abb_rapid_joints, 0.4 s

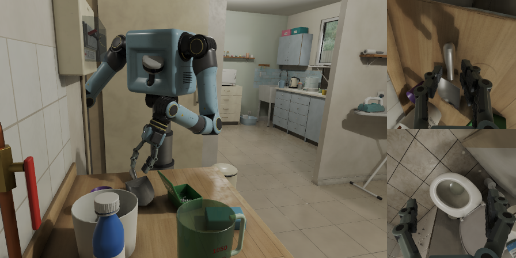R joints 25 24 85 24 -110 -2, 486 -406 60, 0 0 -100, 0 100 0, 104. L joints 0 12 118 22 -90 62, 439 241 53, 41 -20 -89, -71 55 -45, 33. Torso joints 538. Camera 1059 819 407, -84 -49 -25, -51 86 4
T_ROB_R: MoveAbsJ [24.9,24.3,85.2,23.5,-109.8,-2.1], vmax, fine, tool0;
T_ROB_R: g_MoveTo 104.0;
T_ROB_L: MoveAbsJ [-0.3,11.7,117.7,21.8,-90.2,61.6], vmax, fine, tool0;
T_ROB_L: g_MoveTo 33.0;
Set_torso [538.2];

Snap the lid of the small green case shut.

T_ROB_L: MoveAbsJ [9.1,18.9,112.0,29.7,-95.9,47.5], vmax, fine, tool0;
